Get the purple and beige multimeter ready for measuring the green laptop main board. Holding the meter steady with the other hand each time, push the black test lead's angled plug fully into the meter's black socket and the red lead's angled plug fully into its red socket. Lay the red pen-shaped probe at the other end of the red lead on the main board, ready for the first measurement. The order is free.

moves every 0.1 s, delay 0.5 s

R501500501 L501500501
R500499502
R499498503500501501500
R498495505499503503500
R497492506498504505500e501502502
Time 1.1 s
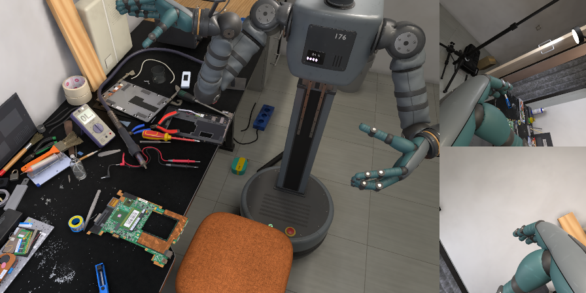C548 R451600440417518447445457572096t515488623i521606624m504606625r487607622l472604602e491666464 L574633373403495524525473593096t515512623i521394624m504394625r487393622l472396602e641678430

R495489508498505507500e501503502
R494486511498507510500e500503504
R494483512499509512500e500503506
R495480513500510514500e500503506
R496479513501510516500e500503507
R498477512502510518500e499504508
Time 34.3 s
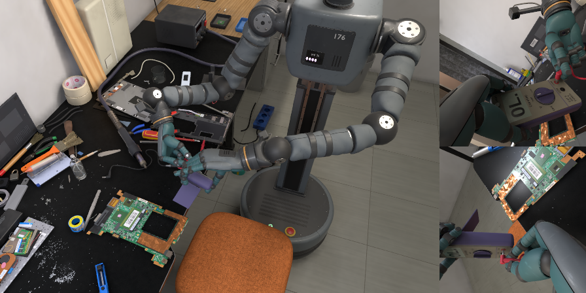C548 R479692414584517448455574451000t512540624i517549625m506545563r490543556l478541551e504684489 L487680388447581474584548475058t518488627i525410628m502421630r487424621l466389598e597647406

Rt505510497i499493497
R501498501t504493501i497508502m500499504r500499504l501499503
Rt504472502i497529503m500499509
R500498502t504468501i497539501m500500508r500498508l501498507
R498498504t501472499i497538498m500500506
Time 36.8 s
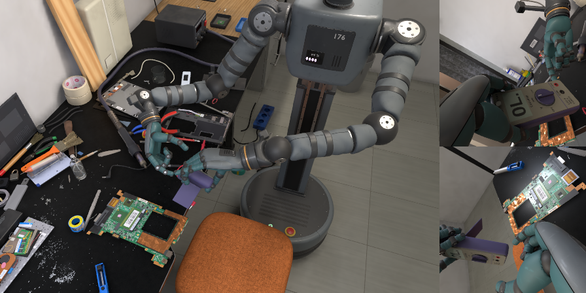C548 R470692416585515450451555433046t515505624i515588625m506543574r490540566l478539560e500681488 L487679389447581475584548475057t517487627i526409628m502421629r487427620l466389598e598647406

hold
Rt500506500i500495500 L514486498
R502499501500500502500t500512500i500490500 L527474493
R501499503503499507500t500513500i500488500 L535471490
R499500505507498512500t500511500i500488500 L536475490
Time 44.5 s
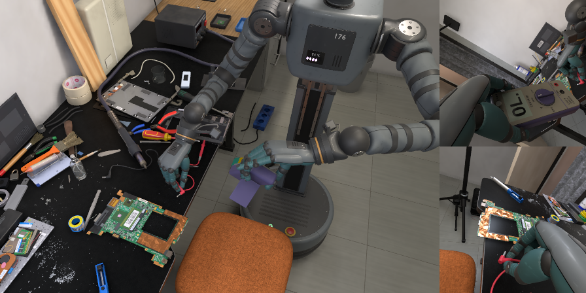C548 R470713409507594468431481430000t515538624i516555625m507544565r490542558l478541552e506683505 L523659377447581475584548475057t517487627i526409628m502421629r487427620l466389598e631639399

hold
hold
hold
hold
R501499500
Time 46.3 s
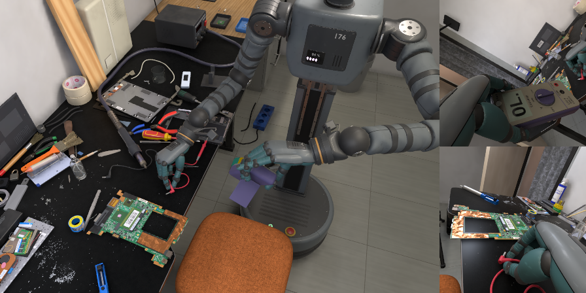C548 R464718414495586450421466449000t515536625i516556626m507544565r490542558l478541552e519687509 L523659377447581475584548475057t517487627i526409628m502421629r487427620l466389598e631639399

Rm500501504l500500503
Rm500501503l500500502
Rr500500502
Rm500500502l501500501
Rm500500502
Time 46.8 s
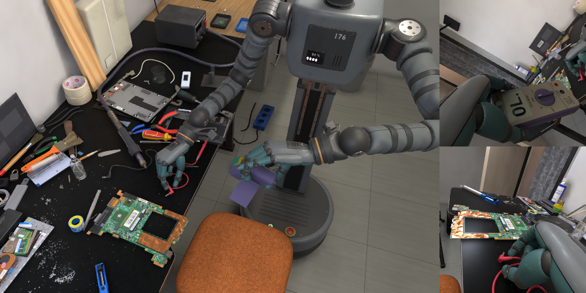C548 R464718414495586450421466449008t515530625i515563626m507543568r490542561l478541555e519687509 L523659377447581475584548475057t517487627i526409628m502421629r487427620l466389598e631639399

R501498500r500500501
R501495500l500499501
R501490501m500499501
R501481501
R501472501l501500501
R501463500
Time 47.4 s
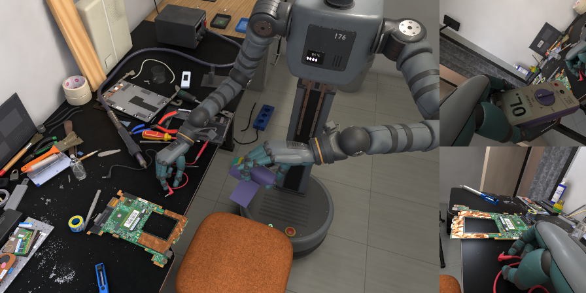C548 R464718414495586450421466449010t515530624i515564626m507544573r490540565l478540558e519687509 L523659377447581475584548475057t517487627i526409628m502421629r487427620l466389598e631639399

R501463500l501500501
R501478501
hold
hold
hold
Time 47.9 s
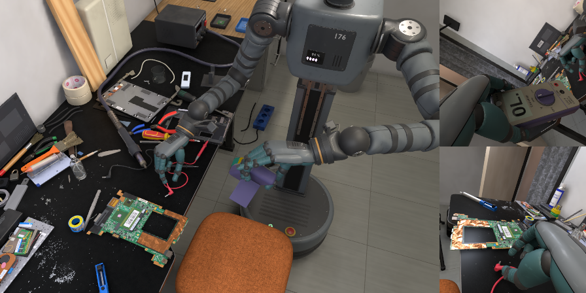C548 R464708414495586450421466449009t515529624i515564626m507543574r490540566l479540559e517687509 L523659377447581475584548475057t517487627i526409628m502421629r487427620l466389598e631639399

hold
Ri500501500
Rt500494501i500509501m499500506r500499502
Rt500480502i499523502m498506525r500497515l501497508
Rt500467501i502530501m497531545r498516544l500503530
Rt500466498i505529498m497555542r497548552l496530547
Rt501478496i506520496m498549523r498562536l490558536
Rm502528505l493558511
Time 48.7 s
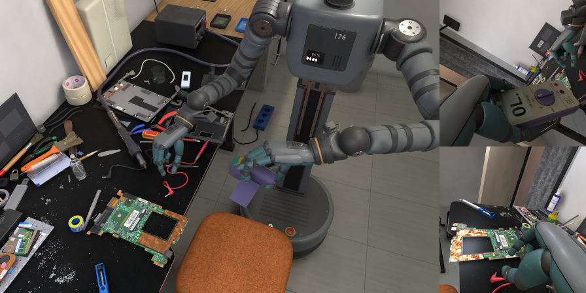C548 R464701414495586450421466449009t515529624i515564626m507543574r490540566l479539560e515686509 L523659377447581475584548475057t517487627i526409628m502421629r487427620l466389598e631639399

Rt500496499m501515500r501524499l498535494
Rr500511498l501514494
hold
Rl500505497
R501498501499500499500t500502501i500498501m500498500r500497500l500499501 L500500501501500501500
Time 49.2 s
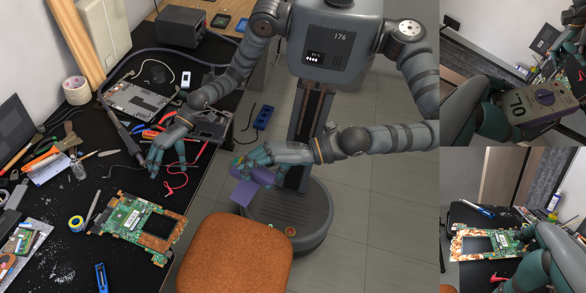C548 R464701414495586450421466449089t515492624i519601626m503591626r487581623l473567609e515686509 L523659377447581475584548475057t517487627i526409628m502421629r487427620l466389598e631639399

R500495502497500493500t500508502i500492501m500492500r500491500l500493504 L497502502503499502500
R499493504495500487500t500512501i500489500m500489499r500488500l500492504 L493503504505498503500
R498492505494500484500t500513501i500489500m500489500r500488500l500493503 L491504505506498503500
R498491505493500484500i500491499m500488500r500488500l501492503 L492505504507499503500
R499491505493500484500i500489500m500488500r500488500l500491503 L492505503507499503500
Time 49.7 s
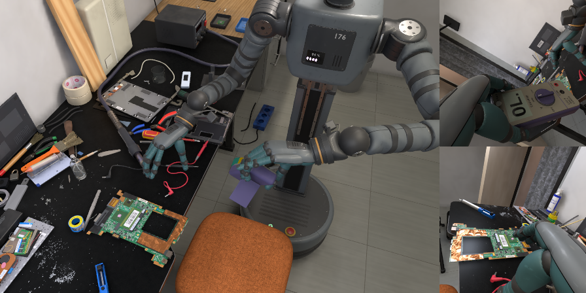C548 R464701414495586450421466449096t515488623i521604625m504606626r488606622l472604603e515686509 L523659377447581475584548475057t517487627i526409628m502421629r487427620l466389598e631639399

R499491505494500484500t500503498i500496500m500490500r500495500l500490502 L492505504506499503500
R500492505494500483500t500507499i500495500m500495500r500496500 L492504504506498503500
R501492504493499483500t500502500m500499500 L492504504507498503500
R504493504493499484500t501515499i500489499m500495499 L492505504507498503500
R507493504493500484500t500503500i500499500m500499500 L491505504507499503500
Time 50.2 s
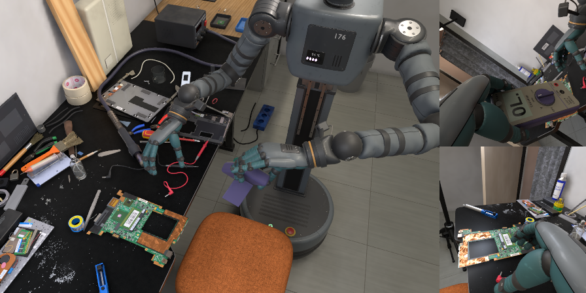C548 R463697415514580442415480451072t515503626i521589626m504592625r488590622l472594607e510684511 L518662378444580481582553481057t517487627i526409628m502421629r487427620l466389598e628642400

R509493503494500484500t500510499i500496500m500497500 L492505504506499503500
R510493503494500484500t500497500i500505500m500502500 L492504504506498504500
R510493503493500484500m500501500 L492504504506498504500
R510495503493500484500 L492504504506499503500
R509495503493500483500t500498500 L493504503506499502500
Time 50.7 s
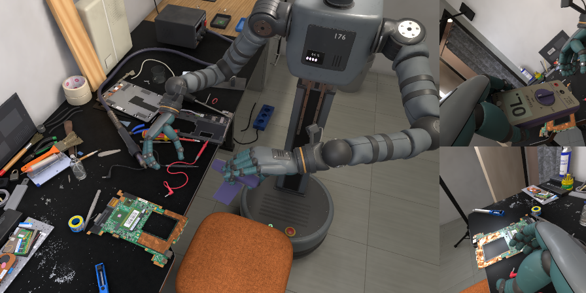C548 R464692417538565434413502451055t515510625i521579625m504582625r488582622l472584609e506682512 L513665380440579489580560491057t517487627i526409628m502421629r487427620l466389598e624646401

R510494503494499483500 L494503504505499502500
R511494503494499484500 L495503503504499502500
R510494503493500484500 L497502503504499502500
R510494503493500484500 L499500502
R511494502494500484500
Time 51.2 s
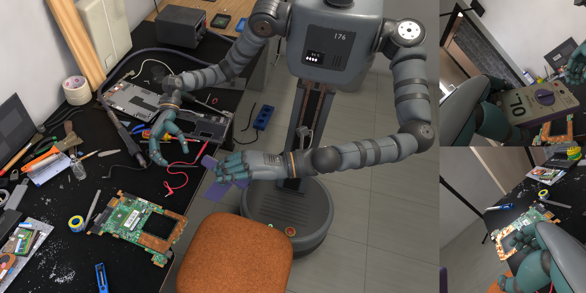C548 R469688418555541427416523450053t515513624i521581625m504581625r488582622l472584609e509683512 L507668382435576497576565500057t517487627i526409628m502421629r487427620l466389598e619652403

R512495497494499484500
R512496492493499484500
R513496488493500484500
R514496486494500484500
R516495484494500485500
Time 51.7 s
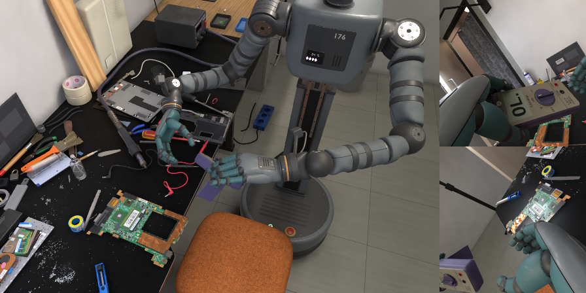C548 R474684419564513424427542446054t515512624i521582625m504581625r488582622l472584609e512684512 L504670383433574502574567506057t517487627i526409628m502421629r487427620l466389598e616654404

R517494482495500487500e507504489
R518493480497500492500e501501495
R517492481e499501496
R514494486
R510496490
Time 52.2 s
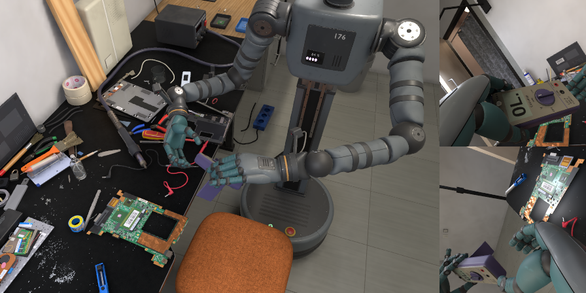C548 R481681415564484425443555440054t515512624i521582625m504581625r488582622l472584609e517687507 L504670383433574502574567506057t517487627i526409628m502421629r487427620l466389598e616654404

R506497495
hold
hold
hold
hold
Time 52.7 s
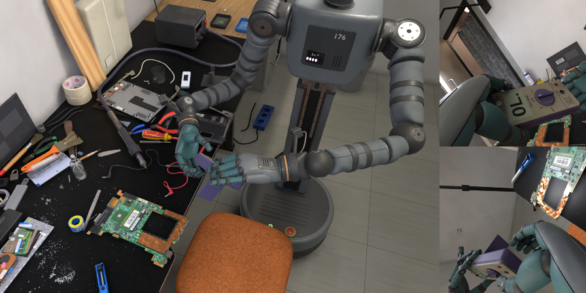C548 R489677405561472426450559437054t515512624i521582625m504581625r488582622l472584609e520688504 L504670383433574502574567506057t517487627i526409628m502421629r487427620l466389598e616654404

hold
R501501501
hold
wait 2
R503499499t500505500i500495500m500495500r500495500l500496500
R504498498
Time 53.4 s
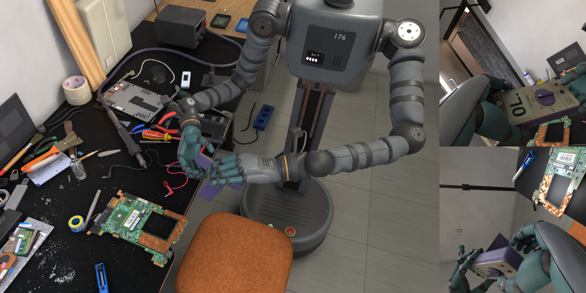C548 R490677403561472426450559437054t515512624i521582625m504581625r488582622l472584609e520688503 L504669383433574502574567506057t517487627i526409628m502421629r487427620l466389598e616654404

Rt500505500i500495500m500495500r500495500l500496500
Rt500504500i500495500m500495500r500495500l500496500
Rt500504500m500495500r500495500l500496500
Rt500504500i500496500m500495500r500495500l500496500
Rt500504500i500496500m500495500r500495500l500495500
Rt500504500i500496500m500495500r500495500l500495500
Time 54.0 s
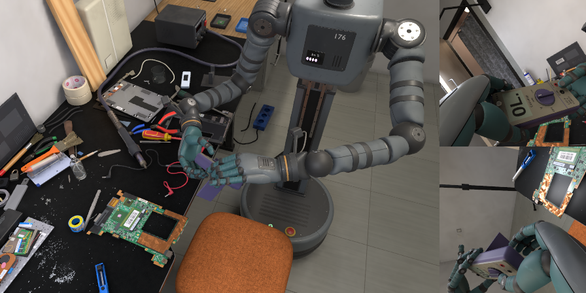C548 R491677403561472426450559437046t515516624i521577625m504577625r488578622l472580609e520689503 L504669383433574502574567506057t517487627i526409628m502421629r487427620l466389598e616654404

Rt500504500i500496500m500495500r500495500l501495500
Rt500504500i500496500m500495500r500495500l501495500
Rt499504500i500496500m500501500r500495500l500495500
Rt499499500i500496500m500501500r500495500l500495500
Rt500502499i500501500m500499499r500499500l500496500
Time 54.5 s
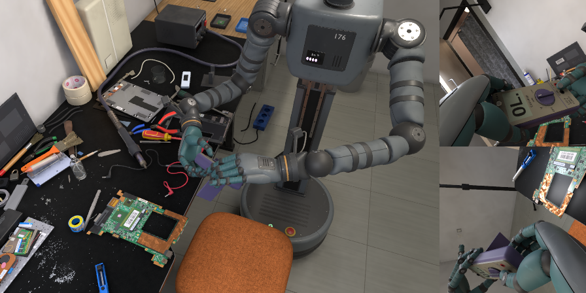C548 R491677403561472426450559437033t515522624i521571625m504569625r488570622l472573609e520689503 L504669383433574502574567506057t517487627i526409628m502421629r487427620l466389598e616654404

Rt501517495i500494498m500494498r500497499
Rt503533489i500487496m500490497r500495498
Rt504540483i500480493m500488496r501493498
hold
Ri499480493m501488495l500499500 L501499501500500501500
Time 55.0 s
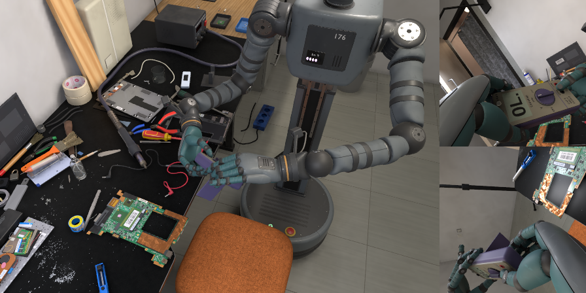C548 R491677403561472426450559437029t515523625i521566625m504567625r488565622l472565609e520689503 L504669383433574502574567506057t517487627i527409628m502421629r487427620l466389598e616654404

hold
Rm501487495r500492497 Lt501473497i499509501m500507499r501496501l499496497
Lt500490500i500504501m500503500r500498500l499499499
Lt500501500i500500501m500499500r500501500l500501501
Lt500501500i500500501r500502499
Lt500501500i499500500m500498499r500500499
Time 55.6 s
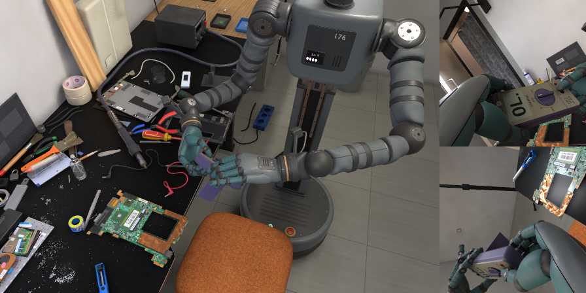C548 R491677403561473426450559437024t516527624i522566625m504566625r488565622l472563609e520689503 L504670383433574502574567506057t517487627i526409628m502421629r487427620l466389598e616654404

Lt499500500i500501500m500497499r500498500
Lt499501501i501498500m500496500r500496500
Rr501494498 Lm500497500
Lr500498500
Lt499499501
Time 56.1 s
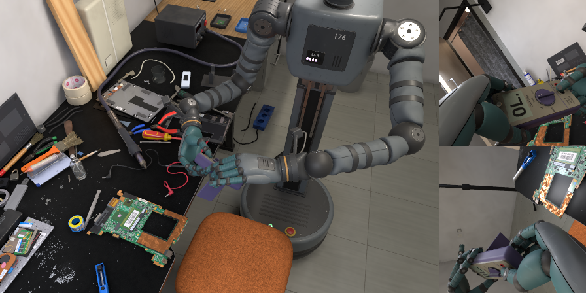C548 R491677403561473426450559437024t516527624i521566625m504565625r487565622l472563609e520689503 L504669383433574502574567507063t518491627i527405628m502420630r486425621l466390598e616654405

Li499502501
Li499503501
Lt500497500i499504501l500501501
Li500504501l500502502
Lt500497501l500503502
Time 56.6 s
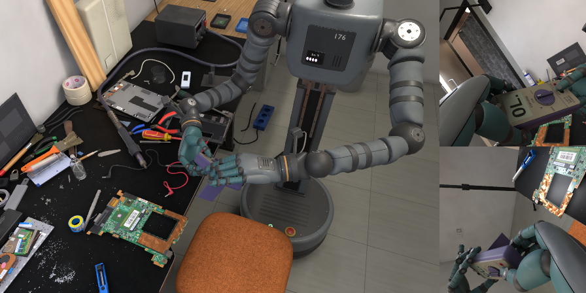C548 R491677403561473426450559437024t517527624i521566625m504565625r488564621l472563609e520689503 L504669383433574502574567506069t517494627i527404627m502416629r486421620l466390598e616655405

Li500504500l501503502
Rt501537483i499479492r500495499 L501499501l501503502
L500497502
L500496503
L499498504498498499500
L499500507496496499500e503486493
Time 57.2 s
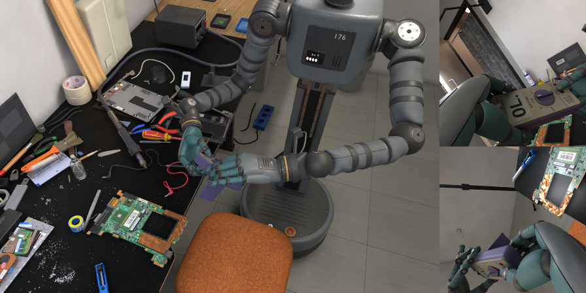C548 R491677403561473426450559437024t517527624i521566625m504565625r488564621l472563609e520689503 L504669383433574502574567506068t517494627i527406628m502415629r486421620l466392600e616655405

Rt500537484r501494498 L499501509495495499500e504487494
L499502510495495500500t501496500
L496502515494496501500
L495502517493495500500i500500501r501501500
L496502515492493500500t502497500
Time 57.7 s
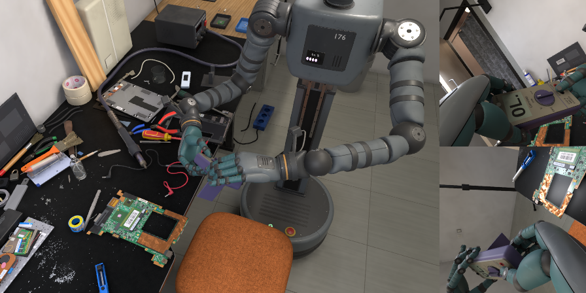C548 R491677403561473426450559437024t517527624i521566625m504565625r487564622l472563609e520689503 L503669383433574500574567507067t516494627i527409628m502415629r486421620l467395602e616653404

L495503513491491500500i500499500r501502500
L493505514490490500500
L491507514489489500500t503495501r501503500
L491509514489489500500i500501500e480527535
L492508512490490500500i500502500r501504499
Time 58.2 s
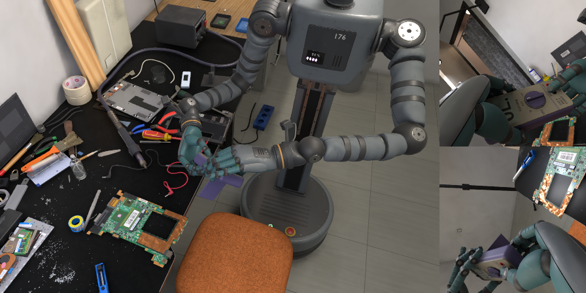C548 R491677403561472426450559437024t517527624i521566625m504565625r488564622l472563609e520688503 L502670388435574486574567506066t516493627i527409628m502415629r486420621l467395602e616656406

L493506511491492500500t503494500i500503499r501505499
Rt499537484 L495504508494495500500e489508517
Li500502499r502506499
L499500504
hold
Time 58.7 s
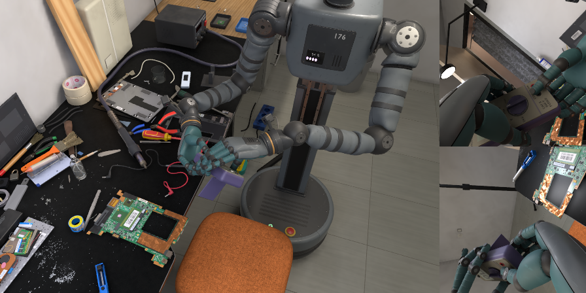C548 R491677403561472426450559437024t517527624i521566625m504565625r488564622l472563609e520688503 L498674393440570461574567507068t516495627i527408628m502415629r486419621l467395602e608674422

L500499504r501505499
hold
Lr501506499
hold
hold
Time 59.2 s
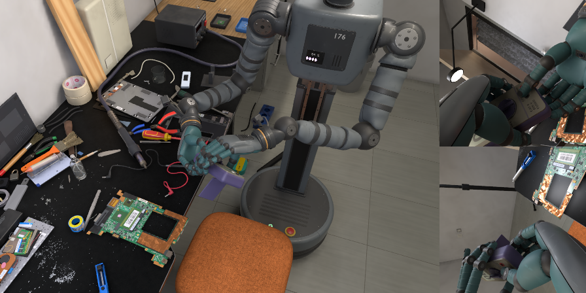C548 R491677403561473426450559437024t516527624i521566625m504565625r488564621l472563609e520688503 L496676394444566450574567507066t517494626i526412627m502415629r487420621l467395602e604678429

Lr500505499
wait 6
Lr501505500
hold
hold
Lr502505499
hold
hold
hold
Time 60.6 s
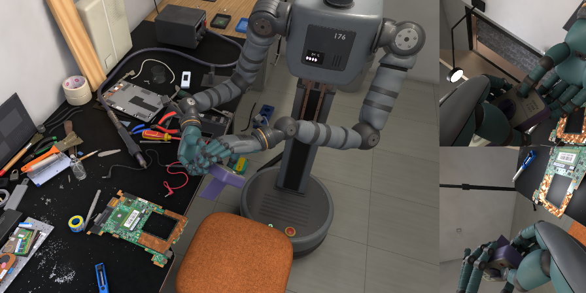C548 R491677403561473426450559437024t516527624i521566625m504565625r488564621l472563609e520688503 L496676395444567450574567507066t517495626i526412627m502415629r486421621l467395602e604678429

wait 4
Lr500505499
Lt502494501
hold
Lr501504499
hold
hold
hold
Lr501505498
Rt499537484m501487495r501495498
hold
Lt502494501
hold
Lr502505500
hold
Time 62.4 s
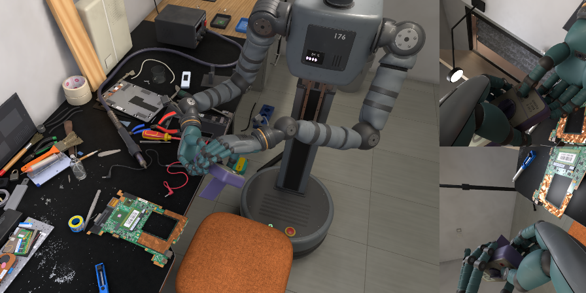C548 R491677403561473426450559437024t516527624i521566625m504565625r488564621l472563609e520688503 L496676395444567450574567507066t517495627i526412627m502415629r486421620l467395602e604678429

Rr500496499 Lt501493500
L500499503
Lr501506499
Lt501501500i495508499m502508497r501507501l501493495
Lt503486498i495515500m502515498r501508502l500493495
Lt504472498i497510501m501512499r501507502l498495496
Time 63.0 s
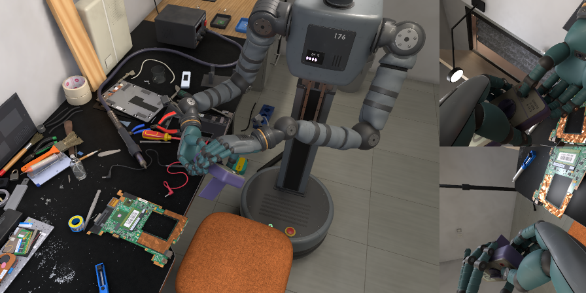C548 R490677403561473426450559437024t515527624i521566625m504565625r488565621l472563609e520688503 L496676395444566450574567507066t517495627i526412627m502415629r487420620l467395602e604678429

Lm500510501r501509501l497496496
Lt503474499i500508501m500510500r501510499l497495495
Lm501511500r501511497l497493493
Lm501511499r500508497l497492492
Li500508501r500505497l498493492
Rt499536485i500478492l500498499
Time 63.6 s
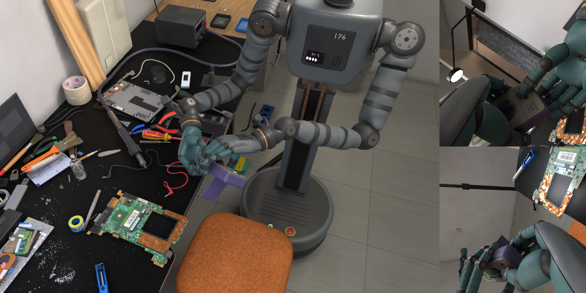C548 R491677403561473426450559437024t516527624i521566625m504565625r488565621l472563609e520688503 L496676395444566450574567507057t517493626i522417627m503425628r487424623l467389597e604678430

hold
hold
Rt499523493i499487496m500492497r500497499
Rt500504499i499498499m500499499r500499500l500501500
Rt500499500i499501500m500501500r500501500l500502500
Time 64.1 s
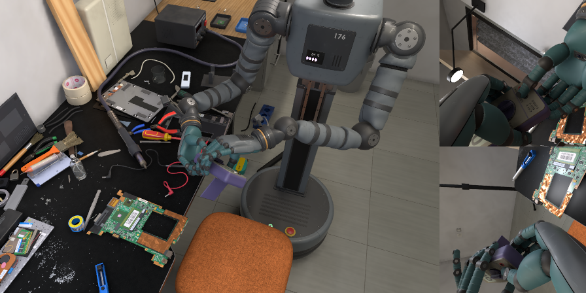C548 R491677403561473426450559437024t515527624i521566625m504565625r488565621l472563609e520688503 L496676395444566450574567507056t518493626i523416628m503427630r487426622l462379587e604678430

Ri500502500m500502500r500502500l500503500
Rt499499500i500502500m500502500r500502500l500503500
Rt500498500i500502500m500502500r500503500l500503500
Rt499493500i500507500m500507500r500507500l500510501 Lr501500500
Rt499487499i500512500m500512500r500512500l499516501
Rt500486500i500515500m500515500r500513501l500516501
